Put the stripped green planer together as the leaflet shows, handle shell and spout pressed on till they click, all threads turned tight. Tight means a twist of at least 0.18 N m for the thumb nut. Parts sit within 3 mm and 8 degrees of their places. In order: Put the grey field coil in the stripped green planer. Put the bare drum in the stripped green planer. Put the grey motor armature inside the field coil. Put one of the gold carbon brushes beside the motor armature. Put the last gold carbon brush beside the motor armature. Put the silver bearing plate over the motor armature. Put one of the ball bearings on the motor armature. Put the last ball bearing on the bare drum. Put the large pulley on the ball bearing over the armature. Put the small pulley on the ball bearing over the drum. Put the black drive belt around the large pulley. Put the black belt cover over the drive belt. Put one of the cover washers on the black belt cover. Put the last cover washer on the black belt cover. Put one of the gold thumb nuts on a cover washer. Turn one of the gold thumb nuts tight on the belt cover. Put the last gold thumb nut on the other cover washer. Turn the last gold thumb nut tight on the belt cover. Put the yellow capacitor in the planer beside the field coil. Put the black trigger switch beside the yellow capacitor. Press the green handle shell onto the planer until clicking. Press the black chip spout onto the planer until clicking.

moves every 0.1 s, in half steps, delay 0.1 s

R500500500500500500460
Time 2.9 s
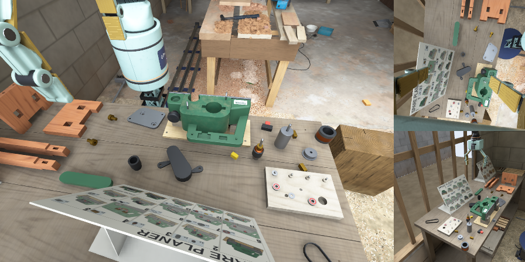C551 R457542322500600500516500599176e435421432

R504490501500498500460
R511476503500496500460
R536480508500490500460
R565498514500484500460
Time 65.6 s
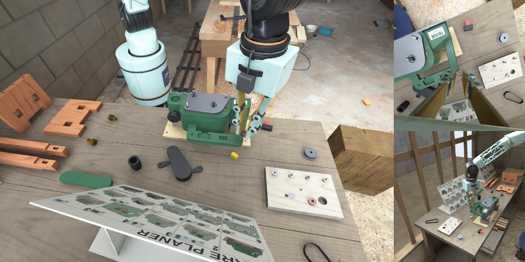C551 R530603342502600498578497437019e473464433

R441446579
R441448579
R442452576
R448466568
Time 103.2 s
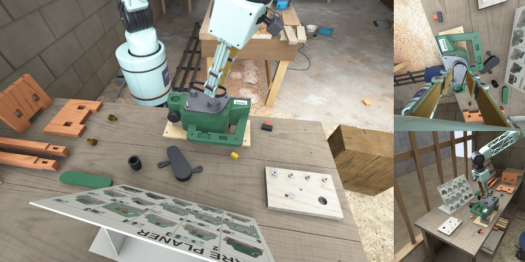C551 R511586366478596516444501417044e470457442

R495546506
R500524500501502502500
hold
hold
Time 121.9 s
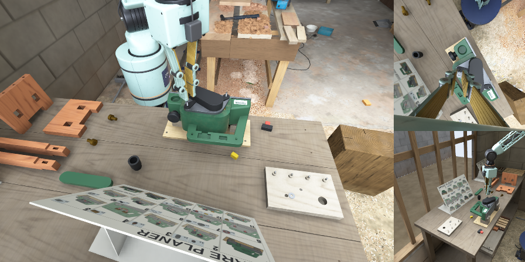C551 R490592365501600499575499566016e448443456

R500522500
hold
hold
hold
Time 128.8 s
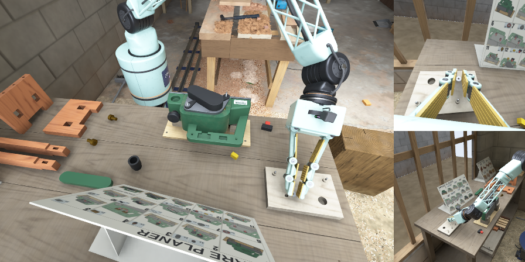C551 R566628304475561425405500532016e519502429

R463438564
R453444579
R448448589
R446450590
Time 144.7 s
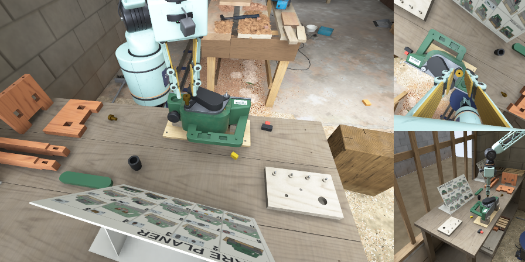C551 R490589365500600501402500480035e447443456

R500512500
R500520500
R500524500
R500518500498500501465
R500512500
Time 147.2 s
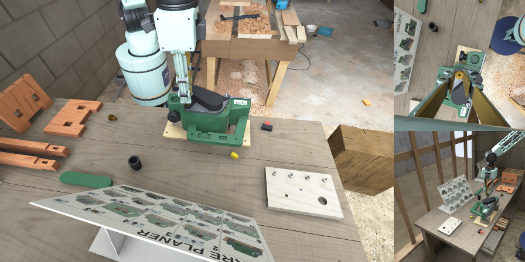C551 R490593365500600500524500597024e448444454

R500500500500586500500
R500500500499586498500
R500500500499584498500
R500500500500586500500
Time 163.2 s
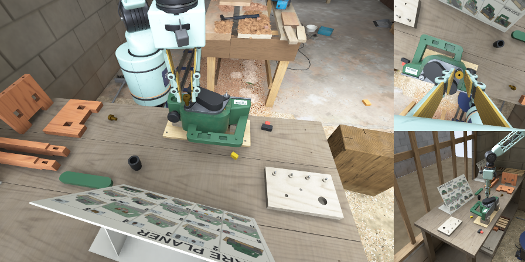C551 R490594365500600500400500492033e449444454

hold
hold
hold
hold
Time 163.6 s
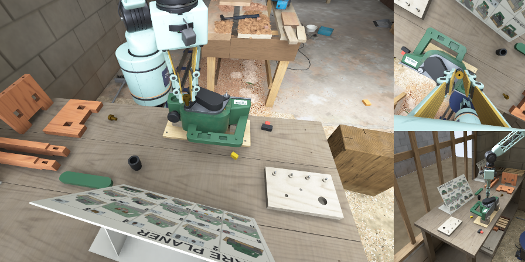C551 R490594365500600500402500480025e449444454

R500500500500510500500
R500500500500540500500
R500500500500570500500
R500500500500584500500
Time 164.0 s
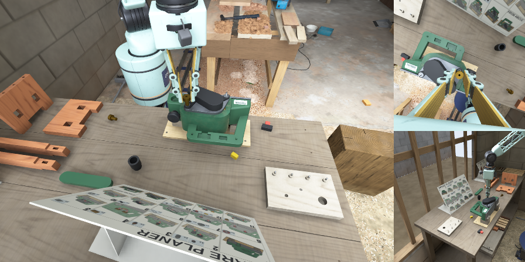C551 R490594365500600500400500506025e449444454

R500498500500586500500
R500498500500586500500
R500498500500586500500
R500498500500586500500
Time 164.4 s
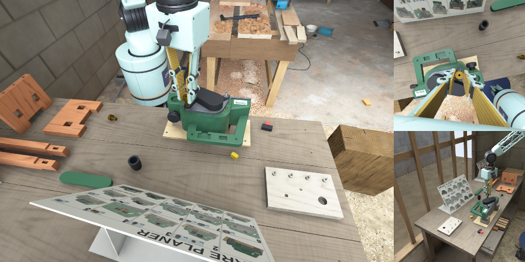C551 R490594365500600500417500556025e449444454

R500498500500586500500
R500496500500586500500
R500496500500586500500
R500496500500586500500
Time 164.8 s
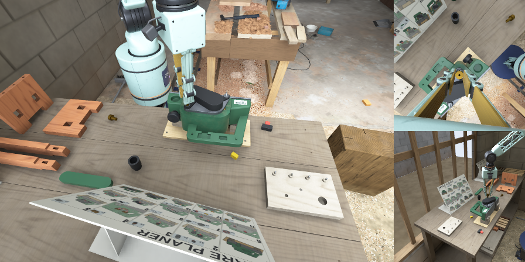C551 R490594365500600500466500594025e449444454

R500496500500586500500
R500496500500586500500
R500496500500586500500
R500496500500584500500
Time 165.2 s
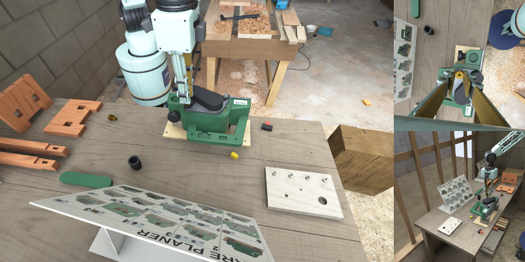C551 R490594365500600500534500594025e448444454

R500496500500586500500
R500496500500586500500
R500496500500586500500
R500496500500586500500
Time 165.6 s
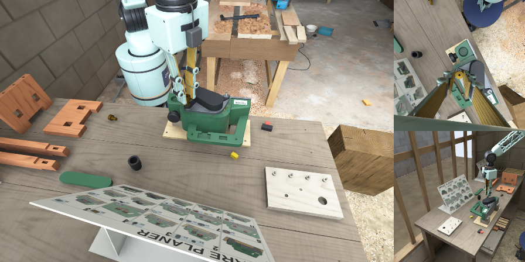C551 R490594365500600500582500557025e448444454

R500496500500586500500
R500496500500586500500
R500496500500586500500
R500496500500586500500
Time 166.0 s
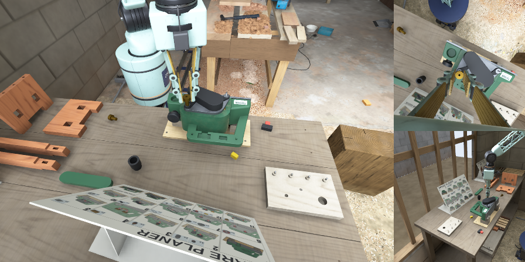C551 R490594365500600500600500499025e448444454

R500496500500586500500
R500496500500586500500
R500496500500586500500
R500496500500586500500
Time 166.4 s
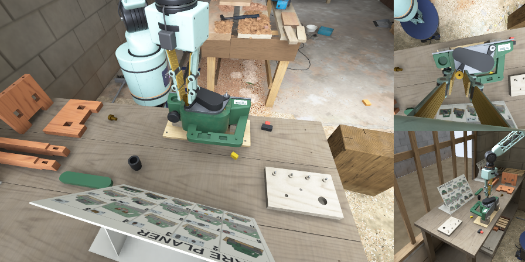C551 R490594365500600500585500447025e448444454

R500496500500584500500
R500496500500586500500
R500496500500586500500
R500494500500586500500
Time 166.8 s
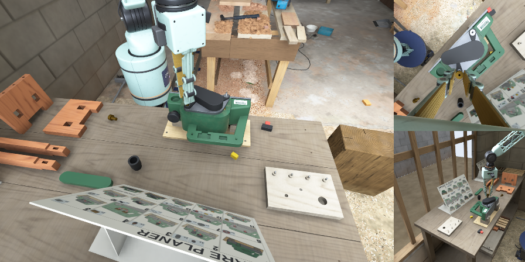C551 R490594365500600500532500405025e448444454

R500494500500586500500
R500494500500586500500
R500494500500586500500
R500494500500586500500
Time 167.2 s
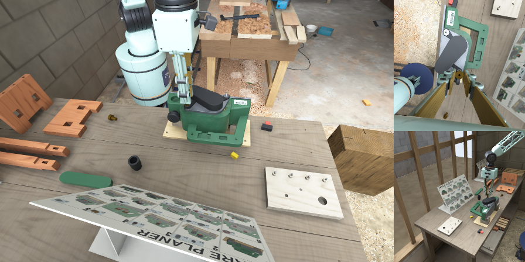C551 R490594365500600500471500404025e448444454

R500494500500586500500
R500494500500586500500
R500494500500566500500
R500494500500534500500
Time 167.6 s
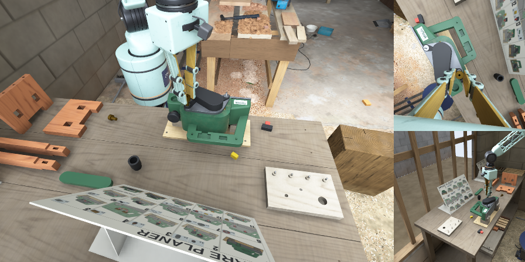C551 R490594365500600500424500435025e448444454

hold
hold
R500494500500500500510
R500494500500500500508
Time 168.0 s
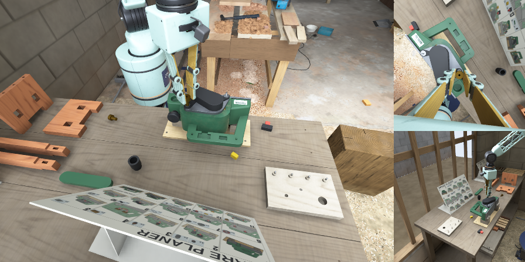C551 R490594365500600500421500439025e448444454

hold
hold
R500502500500494500500
R500502500500466500500
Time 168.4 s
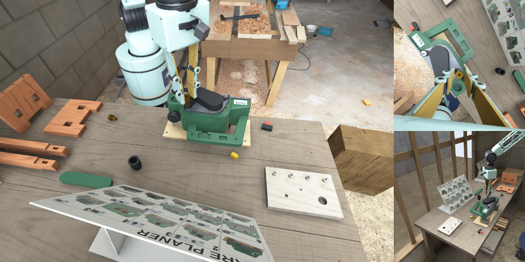C551 R490593365500600500421500438033e448444455

R500502500500434500500
R500502500500416500500
R500502500500414500500
R500502500500414500500
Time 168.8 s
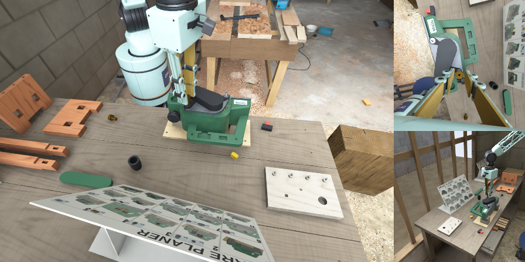C551 R490593365500600500457500410033e448444455

R500502500500414500500
R500500500500414500500
R500500500500414500500
R500500500500416500500
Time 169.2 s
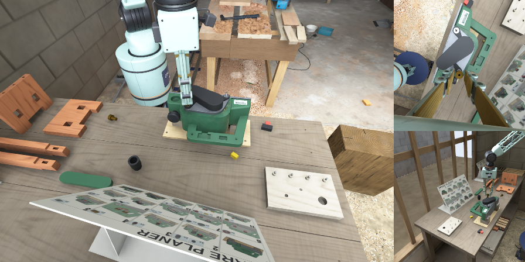C551 R490594365500600500525500403033e448444454

R498502501501414502500
R500502500501414502500
R500502500500414500500
R500500500500414500500
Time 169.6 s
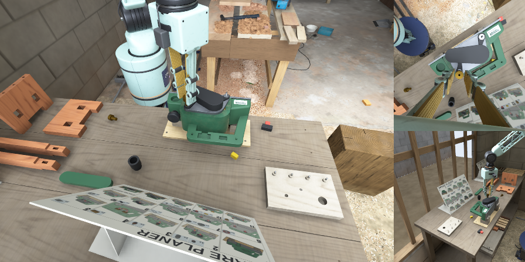C551 R490594365500600500571500430033e449444454

R500500500500414500500
R502500499500414500500
R500500500500416500500
R500498500500414500500
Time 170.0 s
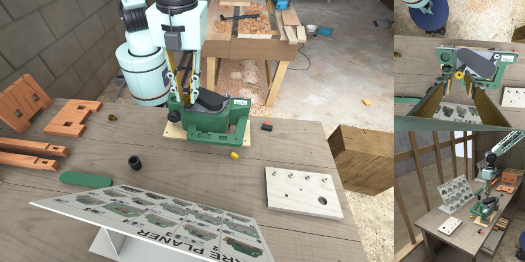C551 R490594365500600500600500492033e448444454

R500500500500414500500
R500500500500414500500
R500500500500416500500
R500500500500416500500
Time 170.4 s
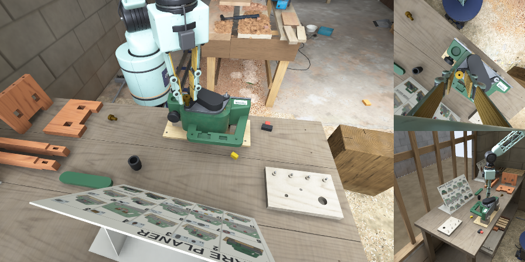C551 R490594365500600500586500551033e448444454

R500500500500414500500
R500500500500414500500
R500500500500414500500
R500500500500414500500
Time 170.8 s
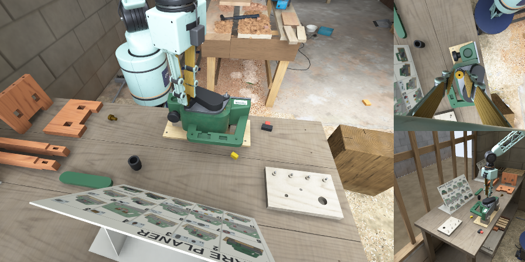C551 R490594365500600500547500588033e448444454

R500500500500414500500
R500500500500414500500
R500500500500416500500
R500500500500416500500
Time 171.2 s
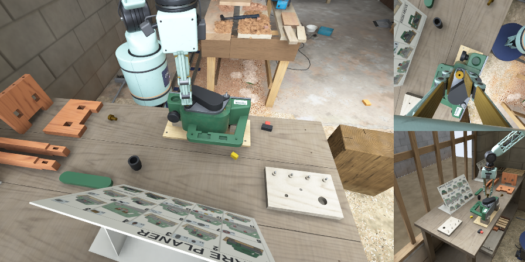C551 R490594365500600500488500599033e448444454

R500500500498414501500
R500500500498414501500
R500500500500414500500
R500500500500414500500
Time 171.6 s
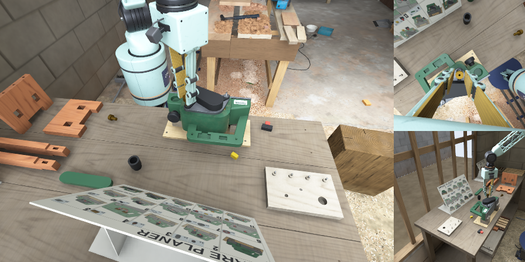C551 R490594365500600500427500568033e449444454

R500500500500414500500
R500500500500414500500
R500500500500416500500
R500500500500414500500
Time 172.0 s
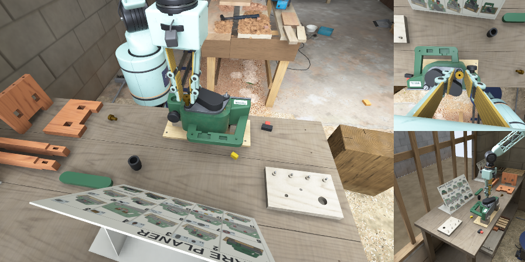C551 R490594365500600500402500520033e448444454

R498500501500428500467
R500500500500458500500
R500500500
hold
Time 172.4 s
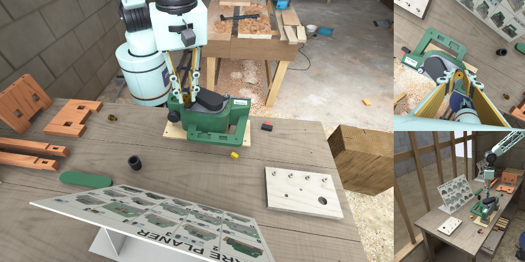C551 R490594365500600500402500479025e448444454

hold
hold
R500500500500514500500
R500498500500544500500
R500498500500572500500
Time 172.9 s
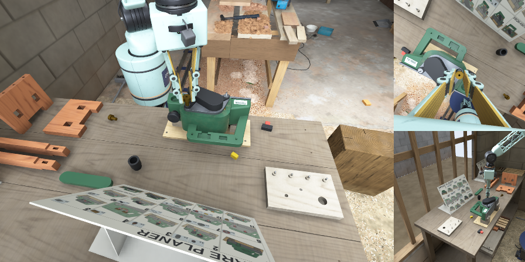C551 R490594365500600500401500486025e448444454

R500498500500584500500
R500498500500586500500
R500498500500586500500
R500498500500586500500
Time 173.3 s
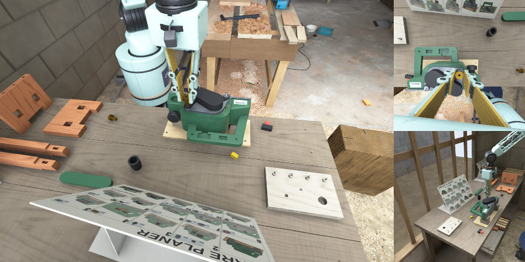C551 R490594365500600500410500544025e448444454

R500496500500586500500
R500496500500586500500
R500496500500586500500
R500496500500586500500
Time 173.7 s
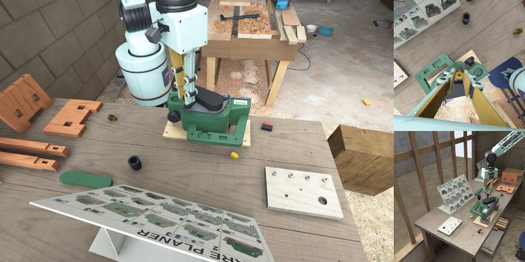C551 R490594365500600500446500584025e448444454

R500496500500586500500
R500496500500586500500
R500496500500586500500
R500494500500586500500
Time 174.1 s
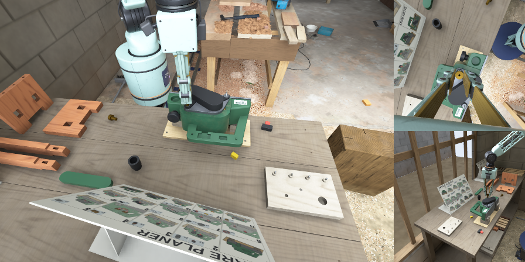C551 R490594365500600500505500600025e448444454

R500494500500584500500
R500494500500586500500
R500494500500586500500
R500494500500586500500
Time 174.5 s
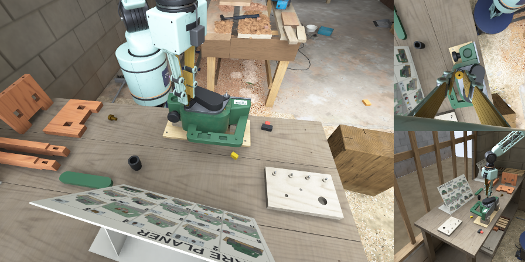C551 R490594365500600500562500579025e449444454

R499494498500586500500
R499494498500586500500
R499494498500586500500
R500494500500586500500
